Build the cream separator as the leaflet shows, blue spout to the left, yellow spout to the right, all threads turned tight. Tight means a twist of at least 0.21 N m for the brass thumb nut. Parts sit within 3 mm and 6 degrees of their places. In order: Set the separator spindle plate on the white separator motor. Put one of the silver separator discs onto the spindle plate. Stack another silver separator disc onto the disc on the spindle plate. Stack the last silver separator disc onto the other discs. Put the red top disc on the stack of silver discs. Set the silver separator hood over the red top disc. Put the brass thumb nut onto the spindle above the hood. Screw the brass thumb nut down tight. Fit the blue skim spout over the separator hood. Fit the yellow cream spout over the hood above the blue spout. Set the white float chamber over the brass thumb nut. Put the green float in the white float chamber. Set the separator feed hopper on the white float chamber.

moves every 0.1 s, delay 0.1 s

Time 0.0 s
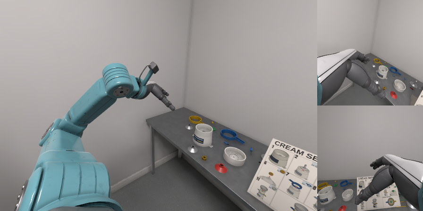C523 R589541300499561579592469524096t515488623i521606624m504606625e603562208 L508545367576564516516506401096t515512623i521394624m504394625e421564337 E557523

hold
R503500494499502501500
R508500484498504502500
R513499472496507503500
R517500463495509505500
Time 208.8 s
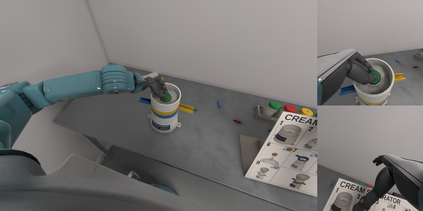C553 R616567296485584551542458581096t515472613i521621614m504622615e619576191 L506597339561579491485500401003t517468624i516444625m506455565e401570307 E520553

hold
L500501500t500498499i500502499
Lt499500500i500499500
Lt500501500
Lt500502500i500498500
Lt500503500i500498500
Lt500503500i499497500
Lt499506500i499491500m500501503
Lt499506500i499489500m500501505
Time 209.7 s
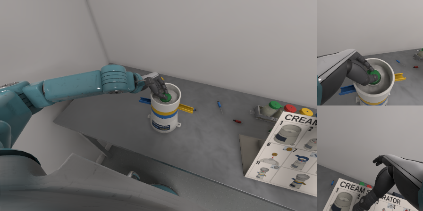C553 R616567296485584551542458581096t515472613i521621614m504622615e619576191 L506597339561579491485500401007t517470624i516442625m506455565e401570307 E520553

Lt498506500i499489500m500499504
Li499493500m500499504
Lt499498500i500499500m500501505
Lt500492499i501506499m500501502
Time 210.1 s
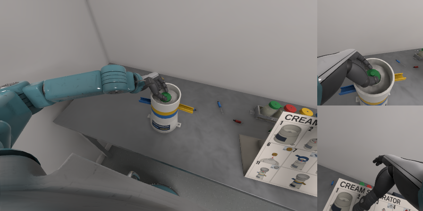C553 R616567296485584551542458581096t515472613i521621614m504622615e619576191 L506597339561579491485500401018t516476624i515430625m507455570e401570307 E520553

Lt500488498i501511498m500500497
Lt500488498i501512498m500500497
Lm500500497
Lt501488497m500500497
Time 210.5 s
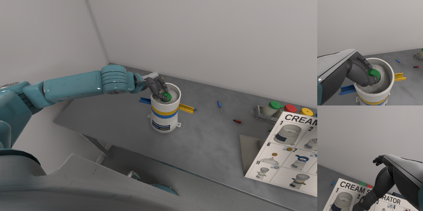C553 R616567296485584551542458581096t515472613i521621614m504622615e619576191 L506597339561579491485500401016t515474624i515431625m507456570e401570307 E520553

Lm500500497 E498499
Lm500500497 E482495
E453488
Lm500500497 E419480
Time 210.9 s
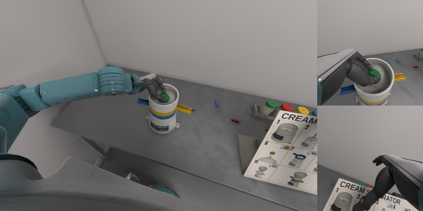C552 R614567301482584551538458582096t515472613i521621614m504622615e621576195 L501597339561579493489500401016t515474624i515431625m507456566e398571302 E517552

E393474
E383471
Lm500499498 E390473
E414479
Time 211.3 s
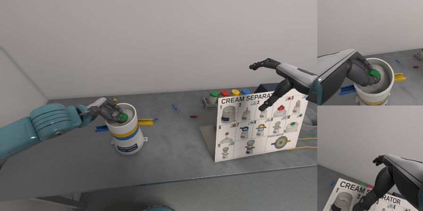C546 R573569342462584538498458591096t515472613i521621614m504622615e625578250 L455599327558579521534500406016t515474624i515431625m507456564e378572249 E491546

E448488
hold
hold
hold
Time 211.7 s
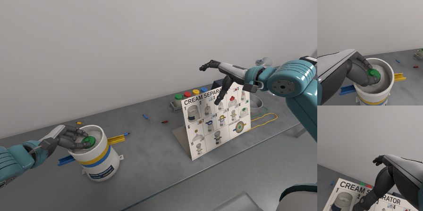C543 R545570355454584528477458588096t515472613i521621614m504622615e618579278 L434600314551579534555500416016t515474624i515431625m507455563e378573220 E478543

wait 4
Rt500502501i500498502m500499501
Rt502506505i500493506m500495504
Rt501511507i500485509m500489507
Rt499513508i500485508m500487509
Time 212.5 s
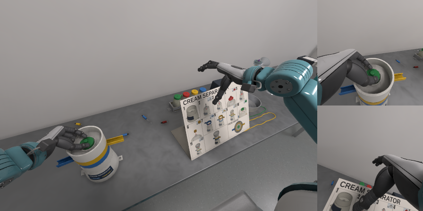C543 R545570356454584528477458588096t516475616i521618618m504619617e617579279 L434600313551579534555500417016t515474624i515431625m507455563e378573219 E477543

Rt500510505i500491504m500489506
Rt501506503m500494504
Rt500503501
hold
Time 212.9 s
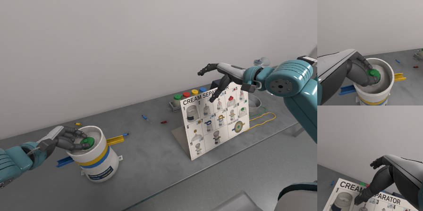C543 R545570356454584528477458588096t516487623i521606624m504607625e617579279 L434600313551579534555500417016t515474624i515431625m507455563e378573219 E477543

R503501501t499504501i500492502m500496500 L500497500
R512504503t500509502i500486502m500491500 L498486499t501487497i502513497
R524509505t500513501i500485501m500489500 L495473497500499500500
R536512508t500512501i500489500m500488500 L486469493500495500500
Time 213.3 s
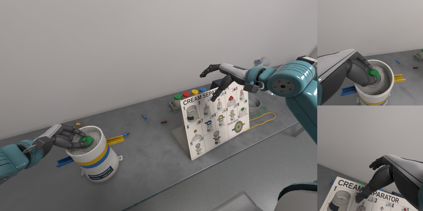C543 R548571356454584528477458588090t515493624i521595626m504600625e618580278 L433596313551579534556500417016t515474624i515431625m507455563e377572219 E477543

R544513510501502500500i500490500m500489500 L477473490500491500500
R548511509503505498500i500489500m500488500 L471485488500486500500
R550509509505507497500t500502498i500489500m500488500 L468496487500483500500
R550507510506508497500t500507499i500489500m500488500 L467503487500481500500
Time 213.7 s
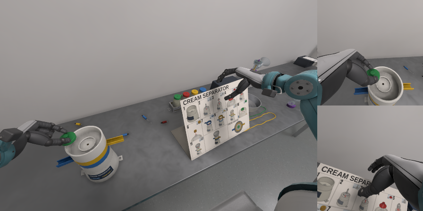C543 R567576361456584532480456588064t515504625i521581626m504586626e616585269 L423587309545579542568500427016t515474624i515431626m507455563e374566214 E477543

R550506510507508497500t500509500i500495500m500489500 L467505488500481500500e496492482
R549507511507508497500t500511500i500496500m500495500 L467507488500481500500e497492484
R548509512506509497500t500511500m500496500 L467507488500481500500e498493485
R547513514506509496500t500500499i500498500 L467507488500480500500
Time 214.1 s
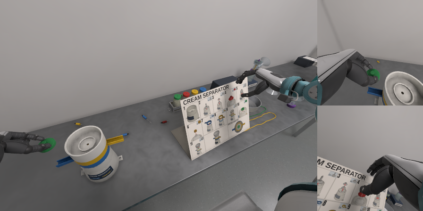C543 R589579366464581545489448585044t515514625i521573626m504574626e615589263 L408589303532578553586500449016t515474624i515431626m507455563e373562206 E477543

R546517515506509496500t501504499i500495499m500496499 L468508488499480500500
R543522517506509496500t500502500i500500499m500499500 L468509488499481501500
R540525518506509496500t500504500i500499500m500499500 L468509488500481501500
R537528518506509495500t500510499i500496499m500497499 L468509488500480500500
